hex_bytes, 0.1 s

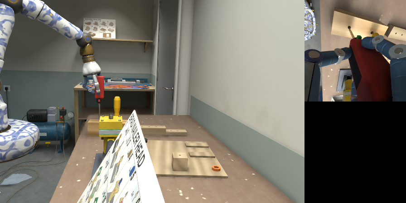R -265 185 1200, 23 97 0, 96 -22 -16, 30, tips 0 -14 141, 29 3 145, -20 16 144. Base. Camera 400, 1 18 98, 100 -3 0

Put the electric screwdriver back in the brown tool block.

7FA7EB85F7FA802840E4C8007FF80C7FF80D800800800800800800800
